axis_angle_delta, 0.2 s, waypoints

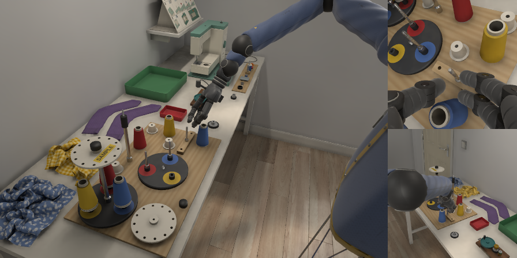R 747 -95 868, 21 57 -80, 68 -67 -30, 18, tips 0 -21 176, 15 19 178, -15 19 178. Base. Camera 223 684 1503, 45 -67 -58, -81 -58 4

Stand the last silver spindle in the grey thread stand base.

position: 0.2 0.5 -1.0; gripper: 1.8; thumb: 0.0 0.0 0.0; index: 0.0 0.0 0.0; middle: 0.0 0.0 0.0
